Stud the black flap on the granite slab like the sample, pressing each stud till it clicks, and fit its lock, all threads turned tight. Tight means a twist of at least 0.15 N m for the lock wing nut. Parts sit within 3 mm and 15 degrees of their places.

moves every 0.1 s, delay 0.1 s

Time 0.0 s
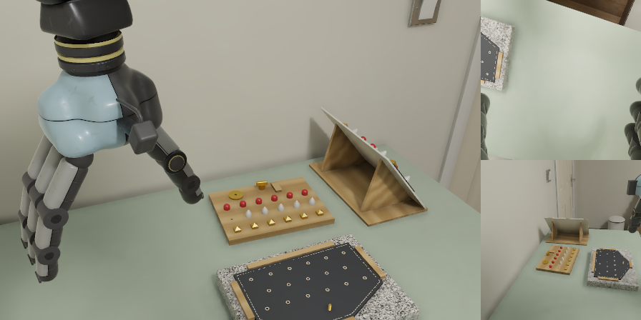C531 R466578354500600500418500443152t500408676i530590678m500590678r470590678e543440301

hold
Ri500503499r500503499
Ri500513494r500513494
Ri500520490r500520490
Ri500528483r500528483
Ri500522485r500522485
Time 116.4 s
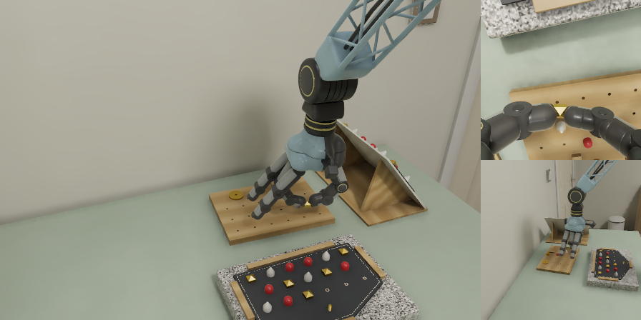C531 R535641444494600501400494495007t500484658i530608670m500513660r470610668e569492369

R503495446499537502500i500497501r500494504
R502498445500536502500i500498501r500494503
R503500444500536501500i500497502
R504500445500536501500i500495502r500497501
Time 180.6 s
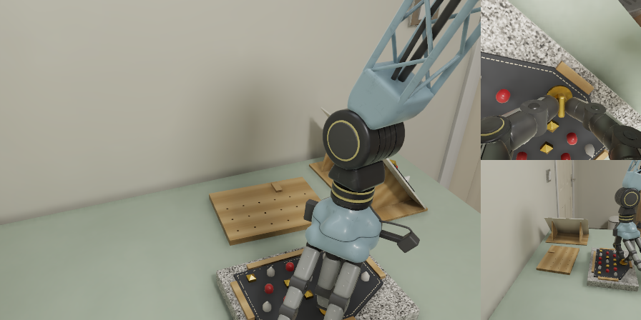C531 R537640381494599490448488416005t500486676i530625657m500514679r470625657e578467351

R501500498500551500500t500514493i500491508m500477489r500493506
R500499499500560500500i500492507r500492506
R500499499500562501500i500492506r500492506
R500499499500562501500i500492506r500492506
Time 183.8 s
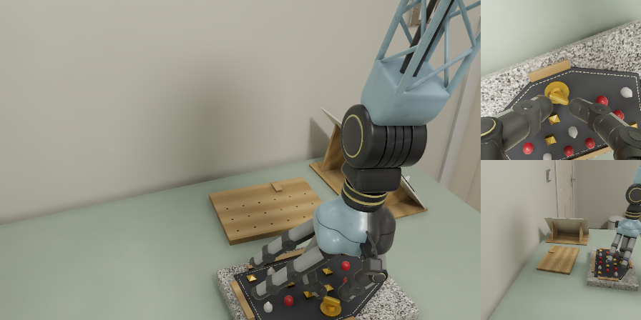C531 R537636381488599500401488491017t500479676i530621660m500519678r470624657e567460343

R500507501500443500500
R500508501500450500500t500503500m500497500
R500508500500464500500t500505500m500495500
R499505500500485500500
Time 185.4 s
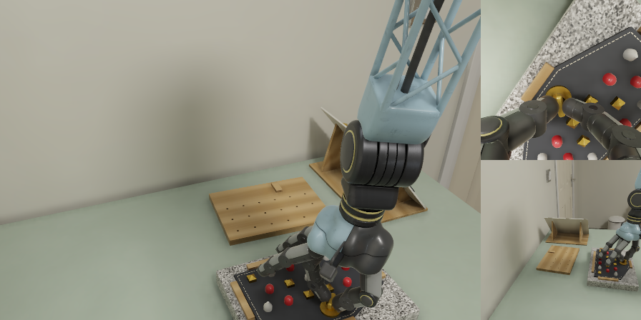C531 R537640381491599508426488566003t500486675i530612667m500511677r470612667e557461342

R499499499500547500500i500492505r500492505
R499499499500543500500i500492504r500492505e454502483
R499500499500540499500r500491504
R498500499500539499500
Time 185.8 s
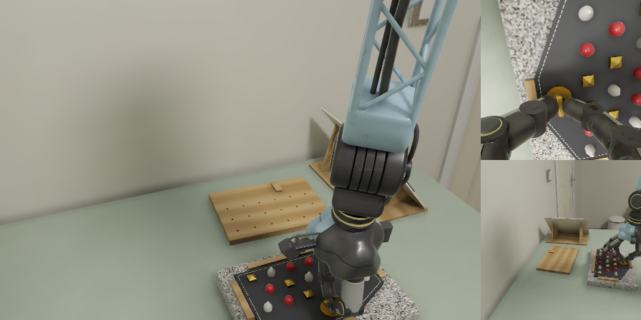C531 R537640381497599512485488598003t500486675i530602673m500512677r470602673e541461337

R498500500500539499500i500495502r500495502e454509481
R499499500500537500500e457511481
R500500500500536500500
R499500500500535499500
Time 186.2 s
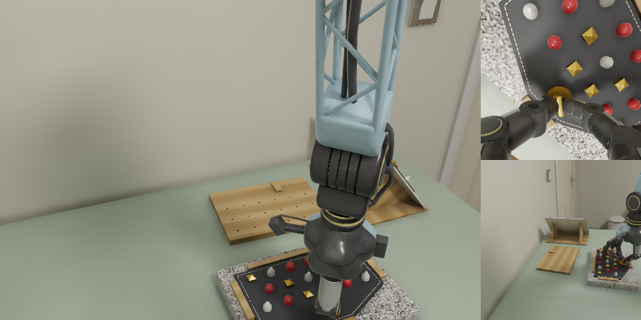C531 R537640381504599511540488591003t500486675i530596676m500511677r470595676e522465330

R499500500500524499500
hold
R501499500
hold
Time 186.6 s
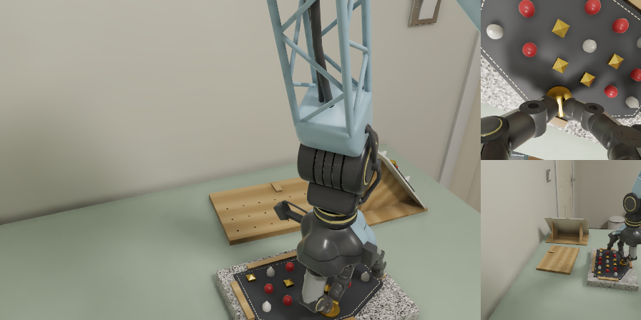C531 R536640381508599508569488572003t500486675i530595676m500511677r470595676e510469324

hold
R500499499500500500500
hold
R500499500500499500500t500508497m500488495
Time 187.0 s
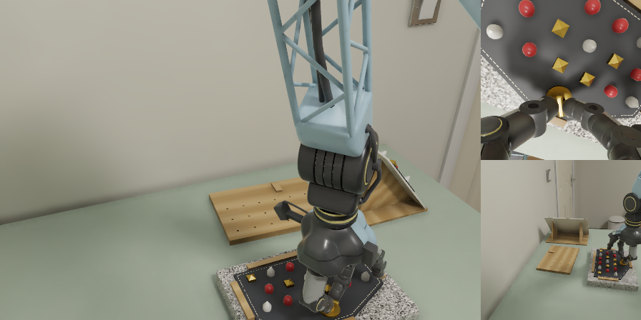C531 R537640381508599509568488572003t500486675i530595676m500511677r470595676e509469324

R501498500500494500500t500501499m500498499
R502497500500485500500t500499500m500501500
R502494500500472500500
R501492500500462500500t500499500
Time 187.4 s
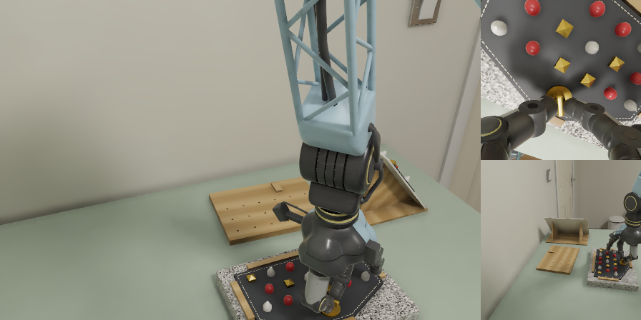C531 R537639381508599509561488578005t500484675i530595676m500513678r470595676e513468325

R501492500500458500500m500501500
R501495500500458500500t500496500i500504498m500505500r500504498
R501496500500459500500t500496500i500515492m500506500r500515492
R501497500500460501500t500496500i500520489r500517491
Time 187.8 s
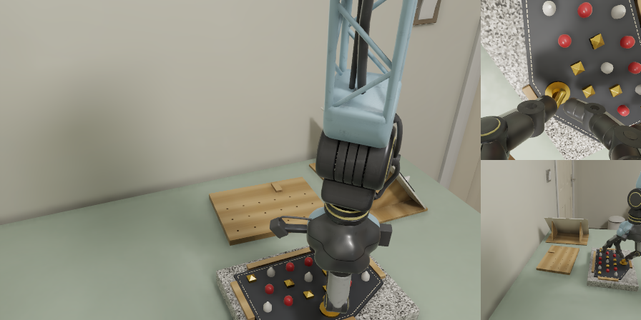C531 R537637381502599512508488599008t500483675i530595676m500514677r470595676e531460330

R501498500500459501500i500519488r500520487
R501499501500458500500i500515489r500516489
R501500501499454500500i500510492r500512491
R501500500499449500500i500507494
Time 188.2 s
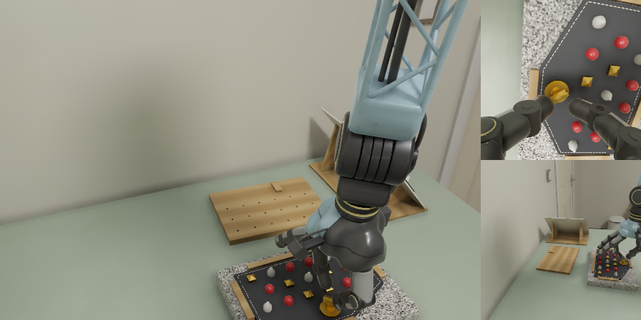C531 R537636381495599511450487586016t500479675i530617663m500519677r470618663e547458336

R502500501499445501500t500499500r500502498e537503515
R501500501499442501500r500502498
R500501501500440500500r500503497
R500503501500440500500r500504496
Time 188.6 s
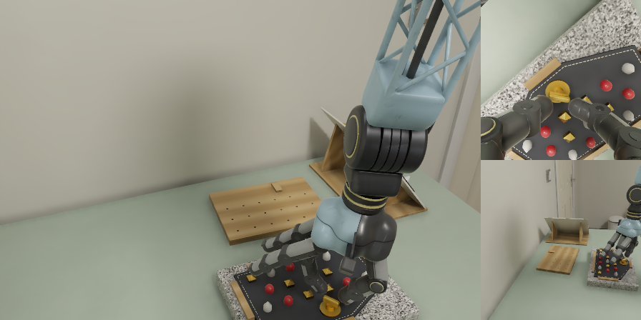C531 R537636381488599503404488525017t500479675i530624657m500519678r470622660e562459341

R500505500500440500500
R500507501500440500500
R500508501500449500500t500503500m500498500r500503497
R499507501499466500500t500504500m500496500
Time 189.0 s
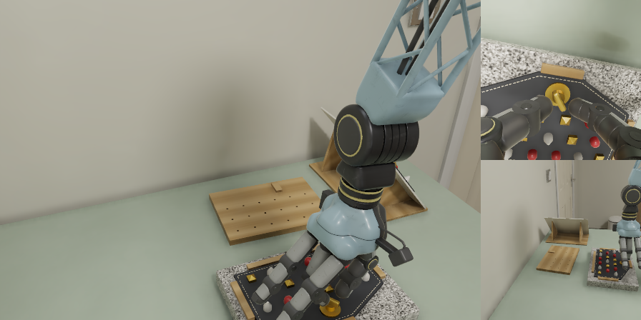C531 R537638381490599493420488441017t500479675i530624657m500519678r470622659e572463347

R499505500499488500500
R500502500500510500500t500504500m500496500
R501500499500532500500t500504500m500496500
R500499499500549500500t500504500
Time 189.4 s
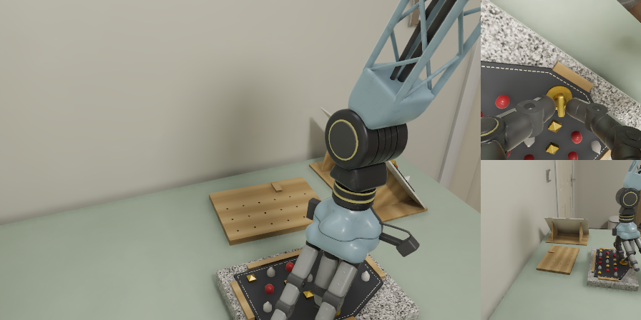C531 R537640381492599490436488424009t500482675i530624657m500515678r470621660e574466350

R500500499500558500500t500504500m500501500
R500500499500560500500t500503499i500499501m500495498r500503497
R500500499501561500500t500507497i500495505m500487495r500499500
R500501499501561500500t500512494i500493506m500478490r500496503
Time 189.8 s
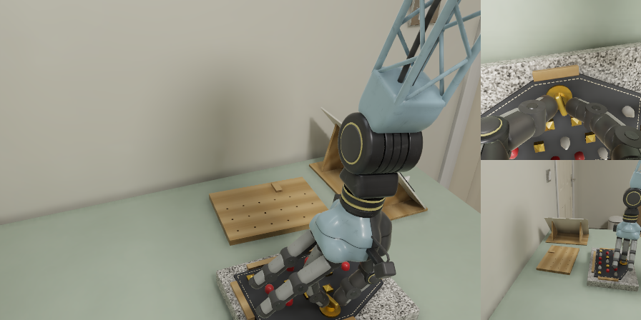C531 R537640381488599498401488491008t500484676i530624657m500515678r470621660e567463347

R500500499500560500500t500513494i500493506m500478490r500494505
R500500499500560500500i500492506r500495504
R499500499500556500500i500492506r500496503
R499500499500550500500i500492506r500496502
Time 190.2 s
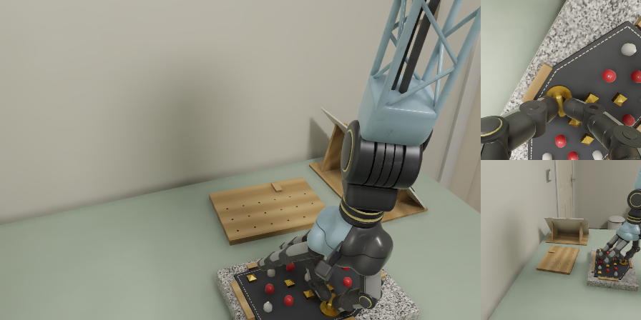C531 R537640381491599508431488571003t500486675i530617664m500512677r470613667e554461342

R499500500500544500500i500492505r500497502e458502484
R499500500500541500500i500492505r500498501
R499500500500538499500r500495503
R499500500500536499500i500494503r500496503
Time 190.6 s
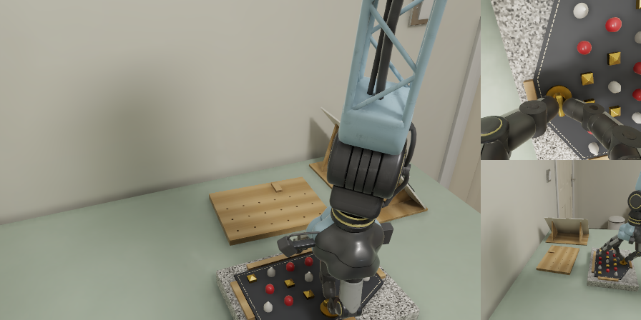C531 R537640381498599512492488599003t500486675i530606671m500512677r470609670e538461336

R499500500500536500500r500495503
R499500500500536500500i500496502r500498501
R499500500500536499500i500495502r500501499
R499500500500532499500t500509496i500497501m500486494r500502499
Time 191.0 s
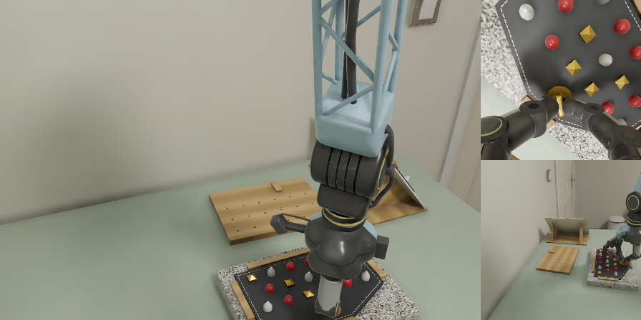C531 R537640381504599510543489589003t500486675i530600674m500512677r470603673e521465329

R499498500501515499500t500503499i500501500m500496498r500501500
R501497500501495499500t500499500i500503499m500501500r500499501
R502494500500475500500r500498501
R501493500500462500500t500499500
